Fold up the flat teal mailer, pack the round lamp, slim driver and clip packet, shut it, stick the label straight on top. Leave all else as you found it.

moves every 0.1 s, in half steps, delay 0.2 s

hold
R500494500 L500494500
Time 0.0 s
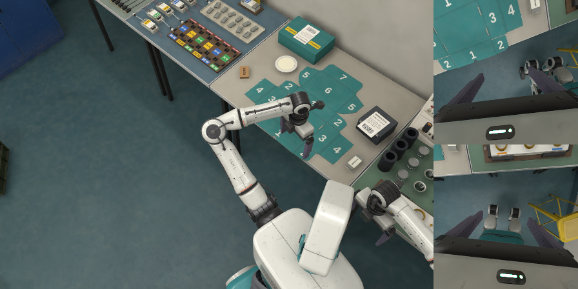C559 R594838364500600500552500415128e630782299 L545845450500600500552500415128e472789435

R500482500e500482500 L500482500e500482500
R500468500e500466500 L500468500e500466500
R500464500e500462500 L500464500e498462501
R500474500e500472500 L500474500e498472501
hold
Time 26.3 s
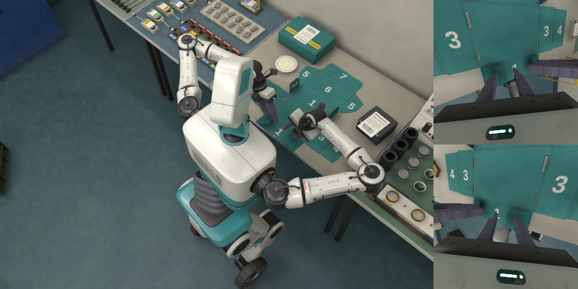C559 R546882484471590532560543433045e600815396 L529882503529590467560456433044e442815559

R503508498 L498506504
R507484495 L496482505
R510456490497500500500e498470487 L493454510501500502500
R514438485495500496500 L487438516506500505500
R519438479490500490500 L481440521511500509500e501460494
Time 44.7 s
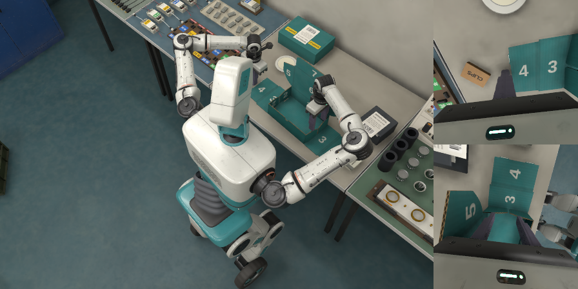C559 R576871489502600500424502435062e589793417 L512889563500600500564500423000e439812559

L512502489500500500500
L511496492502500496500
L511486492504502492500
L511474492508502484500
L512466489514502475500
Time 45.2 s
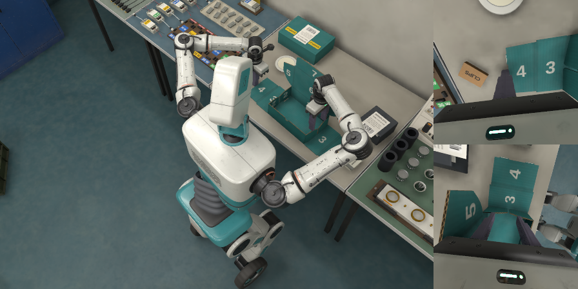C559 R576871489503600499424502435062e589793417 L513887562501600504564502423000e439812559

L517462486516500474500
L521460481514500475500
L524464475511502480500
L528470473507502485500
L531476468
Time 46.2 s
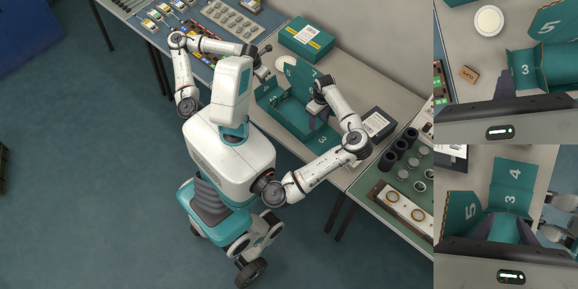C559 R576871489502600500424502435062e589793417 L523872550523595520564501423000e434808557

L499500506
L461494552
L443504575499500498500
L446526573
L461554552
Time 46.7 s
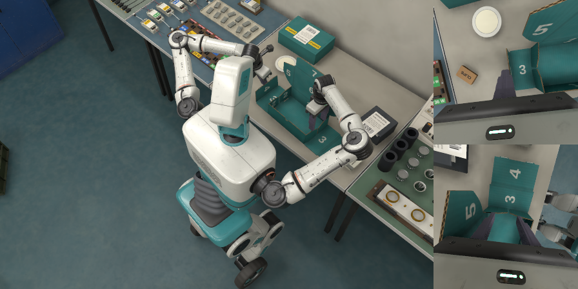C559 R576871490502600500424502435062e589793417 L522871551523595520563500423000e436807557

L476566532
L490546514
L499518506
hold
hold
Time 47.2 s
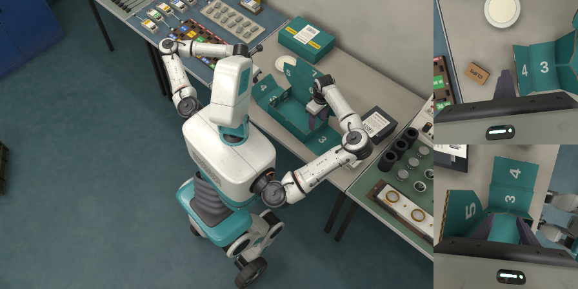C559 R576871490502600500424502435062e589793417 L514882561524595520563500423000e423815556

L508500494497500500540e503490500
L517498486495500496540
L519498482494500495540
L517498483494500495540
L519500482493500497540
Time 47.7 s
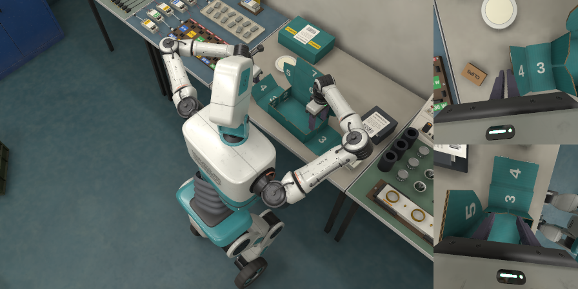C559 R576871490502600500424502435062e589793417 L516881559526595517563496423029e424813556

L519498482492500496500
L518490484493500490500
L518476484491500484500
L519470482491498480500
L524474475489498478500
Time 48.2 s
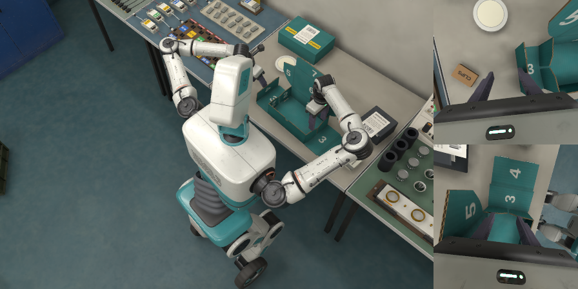C559 R575871490502600500424502435062e589793417 L520877553534593511563486423069e423814555

L528478470487498478500
L533482467483498476500
L535486463483498476500
L537490462483496476500
L540496459484496477500
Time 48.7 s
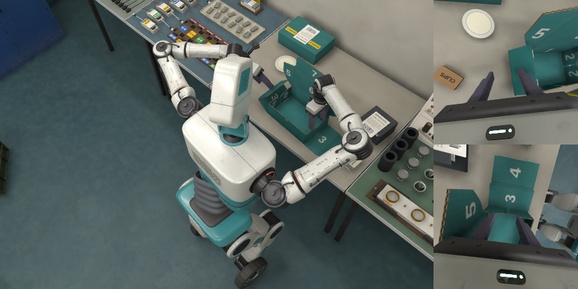C559 R575871490502600500424502435061e589793417 L527871545553585501559463428069e417816553

L539498458486496480500
L539500455489496481500
L538500456490498483500
L525502473493500490500
hold
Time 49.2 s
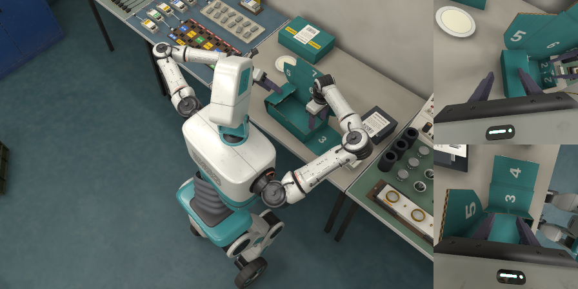C559 R575871490502600500424502435061e589793417 L537869533569572494553444436069e417818554

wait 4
L502504503
hold
hold
R500526500 L506504498503498505482e513486505
R500524500 L513504494509498509500
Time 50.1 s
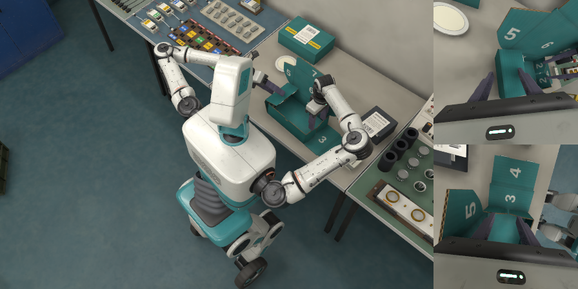C559 R575871490502600500424502435061e589793417 L538869532570571493552443436069e418818554

R500522500 L516502488513498508500
R500520500 L514504485515498507500
L514508485522496507500
L514512485529494509500
L514516488533496511500
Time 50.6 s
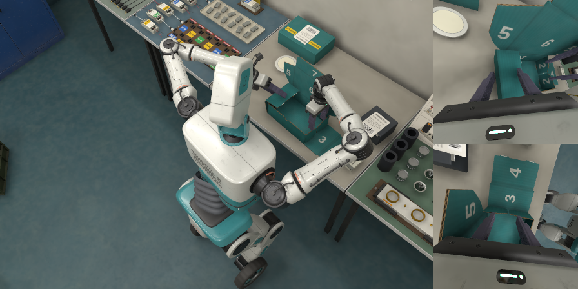C559 R575871490502600500424501435061e589793417 L540869529566575500556451433053e425815556

L510518493534498513500
L505522497535498515500
L503526498535498515500
L500530503534498517500
L496532508533500518500
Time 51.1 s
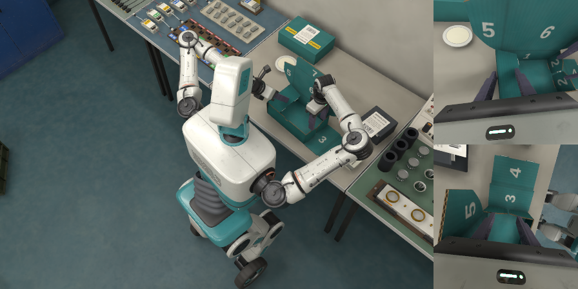C559 R575871490501600500424501435061e589793417 L542873527558576530562483424052e453807558

L492534513531500522500
L489536515527500525500
L490528514517500517500
hold
L498506504
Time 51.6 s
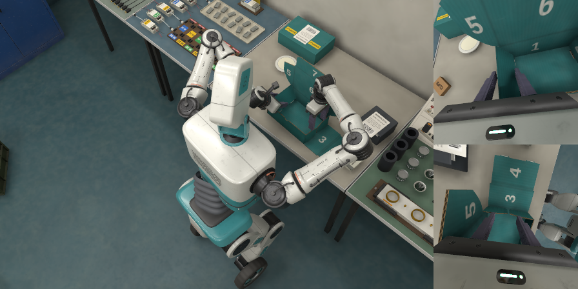C559 R575871490501600500424501435062e589793417 L541879529546573550563513423052e471806554

R499520498
L500506503500500503460
L500506503500500503460
L498504504500498503460
hold
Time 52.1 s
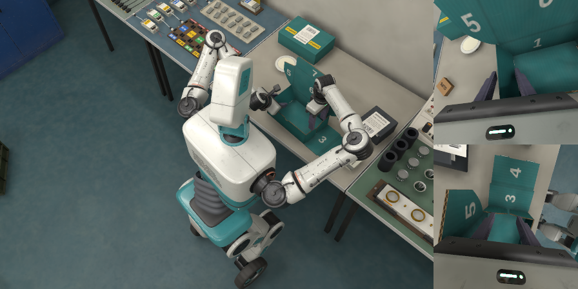C559 R575871490501600501424502435062e589793417 L540880529544573552562517423052e472806554

L497504507501498502463
hold
L505508497501500504500
L505510497494500499500
L504512499487500492500
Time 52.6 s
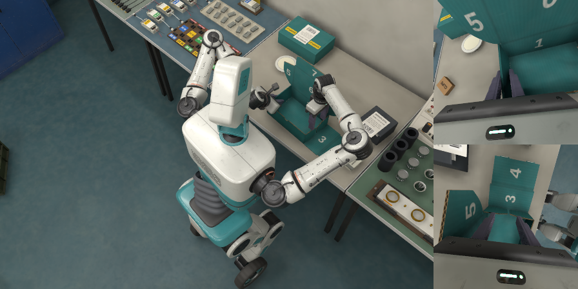C559 R575871490502600501425502434061e589793417 L539880530545573551563515424019e469806555

L503514500485500489500
L502514503486500490500e461510508
R499520498e500502503 L501514504493498497500e485504503
hold
hold
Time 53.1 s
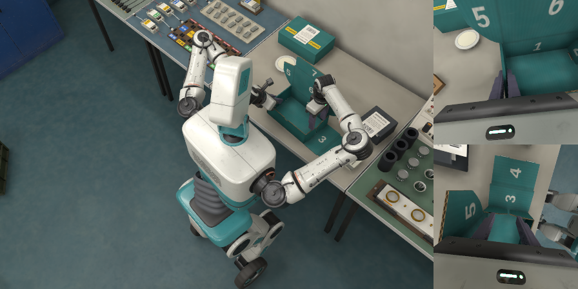C559 R575871490501600501425502434061e589793417 L539880530553574542563499422010e458809558

hold
hold
hold
R490490500497496502460
R478462503498492501460
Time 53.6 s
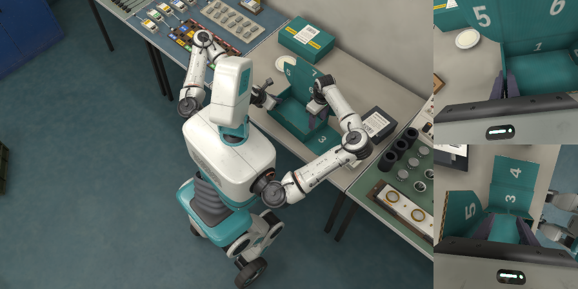C559 R575871490501600501425502434061e589792417 L539880530552574543564499423008e459809558

R468456513504482499460
R467474519505470497500
R466488524504464495460
R465492527504464495475
R466494529507464495500
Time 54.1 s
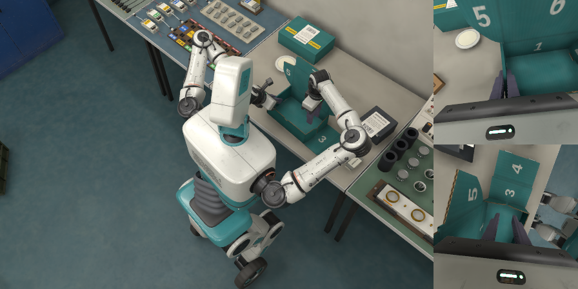C559 R568864493503600503437504422021e586789419 L539880530552574543564499423008e459809558

R468496530507464495500
R472496532507464495500
R474498536507464495500
R479500539507464495500
R480502541507464495500
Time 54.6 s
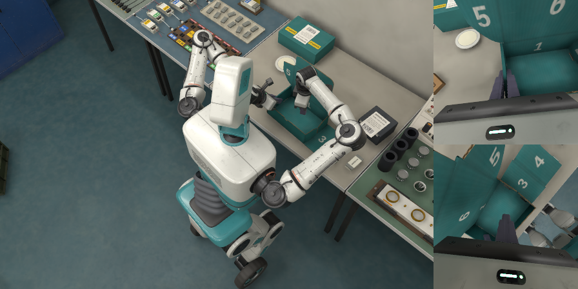C559 R560862500506599509464511407000e584789424 L539880530552574543564499423008e459809558

R483506542505466494500e486504525
R485506545505466494500e484504526
R486506546507464495500
R488506545507464495500
R487506544507464495500
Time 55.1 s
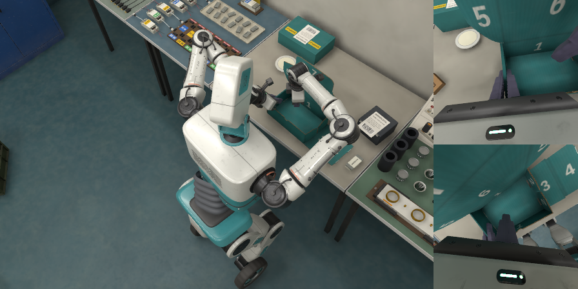C559 R555862511507598517497517401000e580791431 L539880530552574543564499423008e459809558

R485508545507464495500
R486508546507464495500
R486506546505466494500
R488506545505466494500
R487506544507464495500
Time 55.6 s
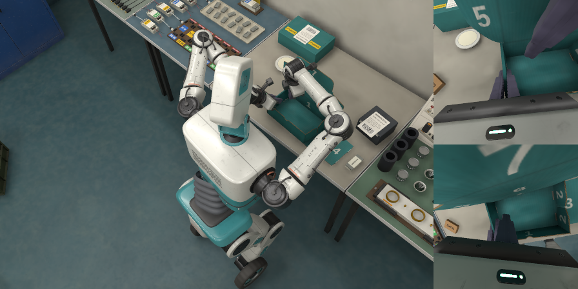C559 R550864524504597524534522409000e576796439 L539880530552574543564499423008e459809558

R487506544507464495500
R488506543507466495500
R492506527505480497500
hold
hold
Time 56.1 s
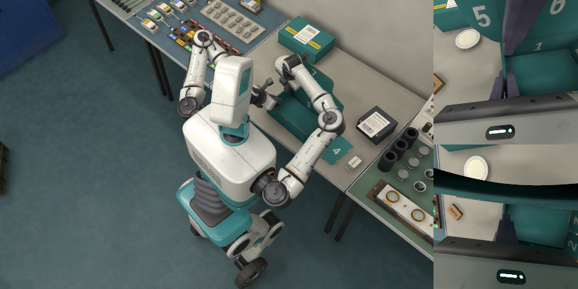C559 R547865534500596529561524424000e573800444 L539880530552574543564499423008e459809558

R501500502500500500500
hold
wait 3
R501504502
hold
hold
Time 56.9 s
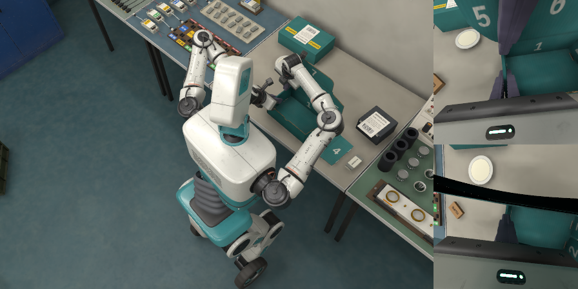C559 R547865535500595531563524426000e572801444 L539880530552574543564499423008e459809558

R501502502
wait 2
R501512502 L503512500496502501509
R500524500
R500526500
R502524499 L501512502498500501500
R502530499 L503510500498500501509
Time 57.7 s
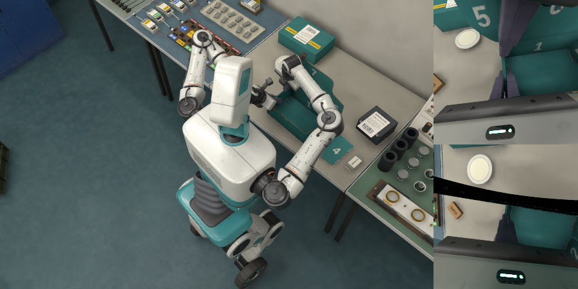C559 R547868535500595531563524426000e573802444 L539881530552574542564499423009e458809558

R503538498
R503548498
R503554498
R503556498
hold
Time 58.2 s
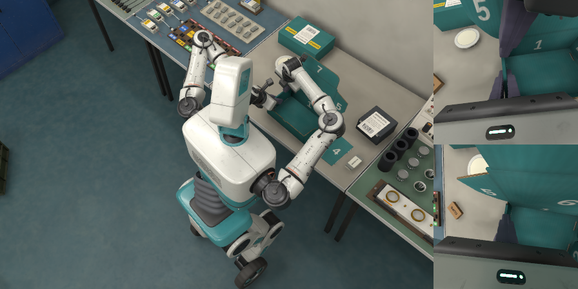C559 R547868535499594533563526427000e574803444 L539881530552574543564499423009e459809558

hold
hold
R503556498
hold
R503558498
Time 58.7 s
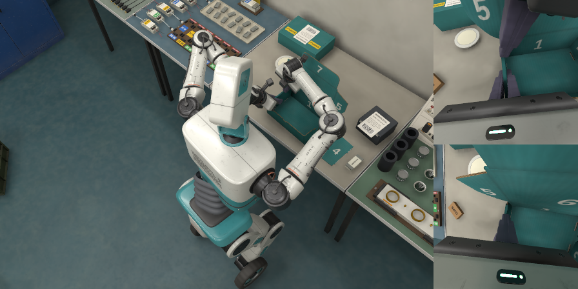C559 R547869535499594534563527427000e575803443 L539881530552574543564499423009e459809558

hold
hold
L501504502
hold
hold
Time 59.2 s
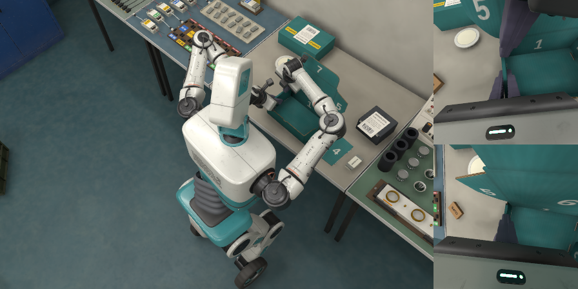C559 R547869535498594534563527427000e575803443 L539881530552574543564499423009e459809558

hold
hold
hold
hold
R503556498
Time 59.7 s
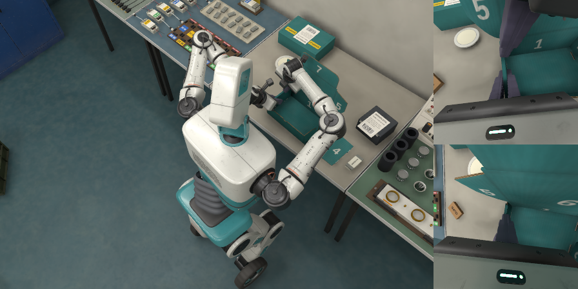C559 R547869535498594534563527427000e575803443 L539881530552574542564499423009e459809558

hold
hold
hold
hold
hold
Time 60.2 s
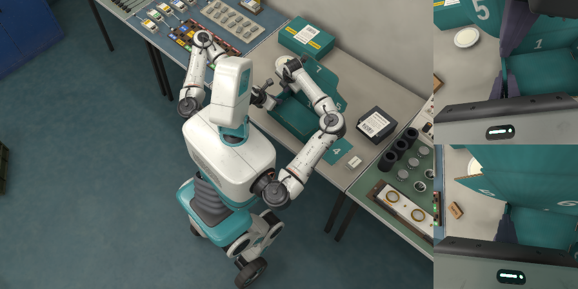C559 R547869535498594534563527427000e575803443 L539881530552574542564499423009e459809558

R503518498
R507484493
R522468465489500498500
R537462435486500498500
R546478413484498499500e537472449
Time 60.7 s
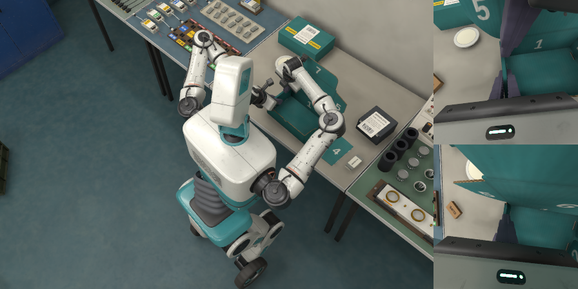C559 R548867534499595530563524426000e575801442 L539882531552575542564499423010e459809558

R550490408483498500500e540478442
R553498406480500499500
R556500406480500499500
R557502408480500499500
R557508411480500499500
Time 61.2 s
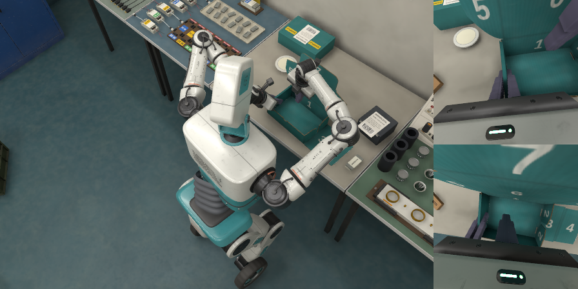C559 R559862513500599517563513424000e583796430 L539882531552575542564499423009e459809558

R553520419483500500500
R546534430486500500500
R529548455e516514474
R513554481
R504546495
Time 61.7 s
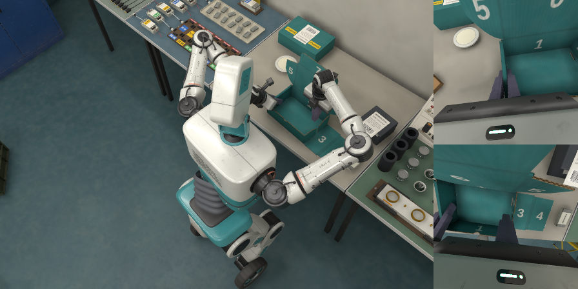C559 R574866490500600502564502423000e592798416 L539882531552575542564499423009e459809558

R502536499
R500530500
hold
L502502499
hold
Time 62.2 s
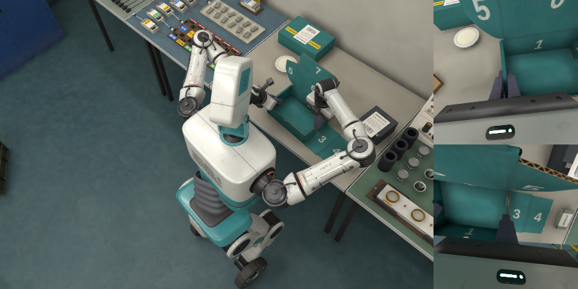C559 R575873488500600501564501423000e593801414 L539882531552575542564499423010e459809558

L502500499499500498490
hold
R500522500
R499490496
R504456488498500501500 L502502499
R523446464 L500506500
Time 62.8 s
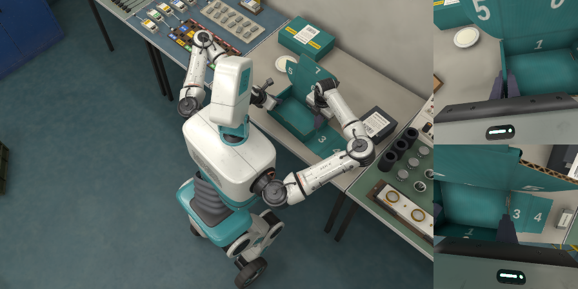C559 R575873487500600500564500423000e593801414 L539882531552575542564499423009e459809558

R547460435 L501514502
R563486419 L501520502
R568506420e518508411 L500524503500500500500
R568528423e513516417 L500526503
R567542428e510526424
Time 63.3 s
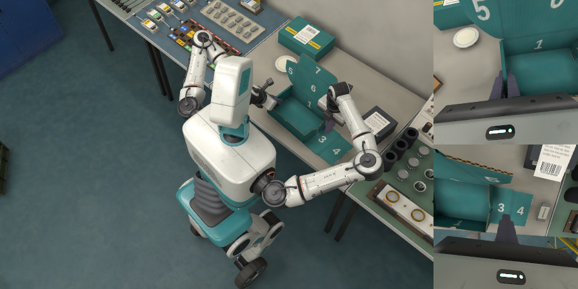C559 R586864472500600501564501423000e596798400 L540882530552574542564499423009e459810558

R562554436e507532434
R555552446
R534538466
R517518486
R505506497
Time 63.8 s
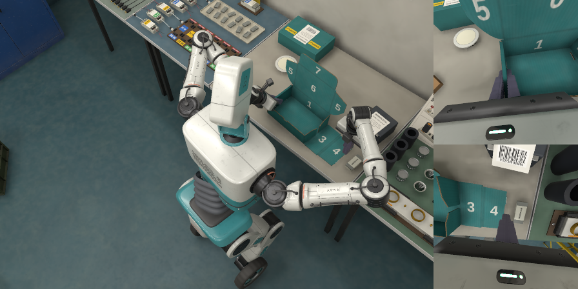C559 R602876454500600500564501423000e598805381 L540882531552574542564499423009e459810558

R503502500
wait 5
R502502503
hold
hold
hold
R501518504
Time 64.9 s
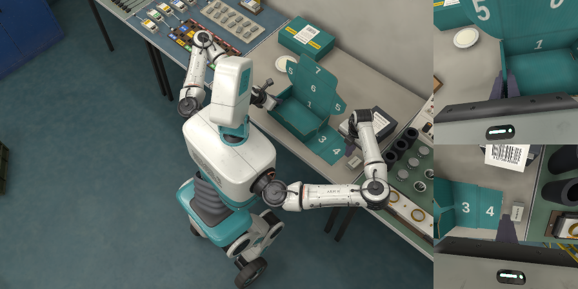C559 R603877453500600500564500423000e598806379 L540882531552574542564499423009e459810558

R499536506
R499544506
R501540504
R500536503
R498528504
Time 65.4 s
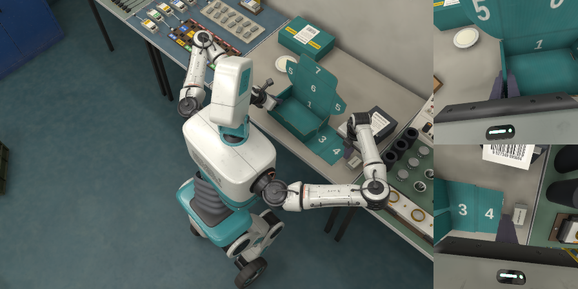C559 R603884454500600500564500423000e599809380 L540882531552574542564499423009e459810558

R494516509
R492506516
R490504517
R490502517
R490494517504498499500
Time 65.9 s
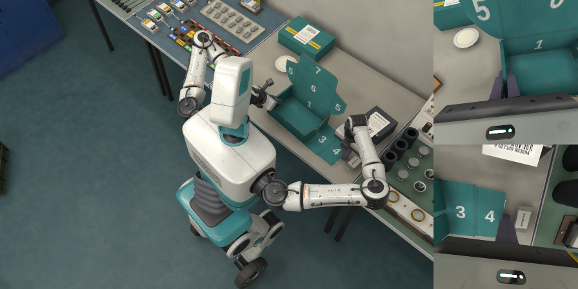C559 R602888455501600499563499423000e600811382 L540882531552574542564499423009e459810558

R489484515508498494500
R489474515515498487500
R488466518522498482500
R485462520523498481500e492480464
R482458523522498482500
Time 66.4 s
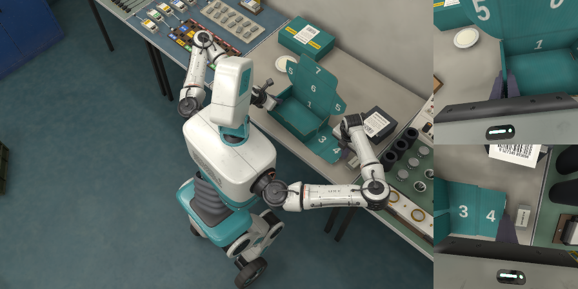C559 R601884456512599507563498423000e599809378 L540882531552574542564499423009e459810558

R476462529517498486500
R474470533511500492500
R471476535506500498500
R469482539
R466490542501498502500
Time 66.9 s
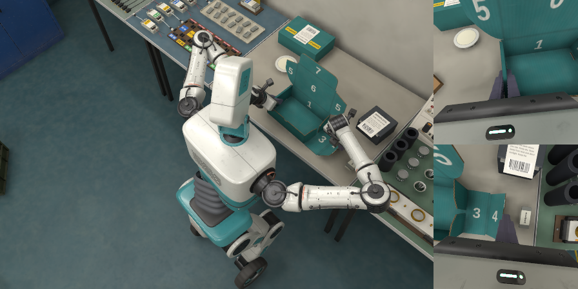C559 R596873462525595519563499422000e598804377 L540882531552574542564499423009e459810558

R464494545
R462500547
R469504539
R505498497
R544492452e499504430
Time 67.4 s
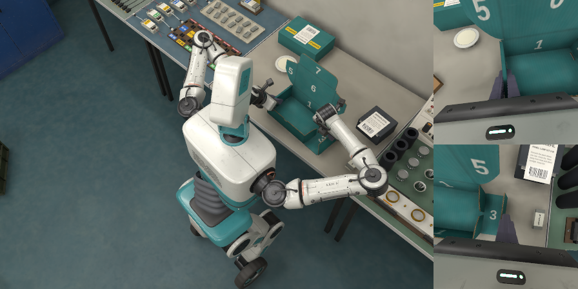C559 R588872472524595519564499423000e598801388 L540882531552574542564499423009e459810558

R562504432501500502500e497514406
R557526435
R542552453
R526566471
R512546489
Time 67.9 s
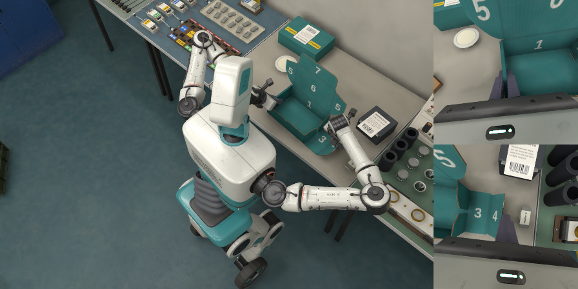C559 R599876458524595520564500423000e597806371 L540882531553574542564499423009e459810558

hold
R501502502
hold
R501502504500500500540
R495500511502500503540
R488498518503500505540
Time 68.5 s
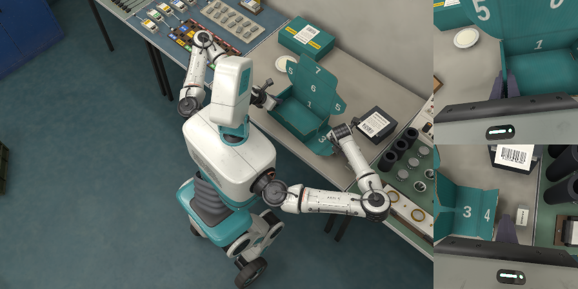C559 R601882456524595520564500423000e597809370 L540882531553574542564499423009e459810558

R485496520506500505540
R485496520506500505540
R485496520506500505540
R486494522506500505540
R487484519511500505540
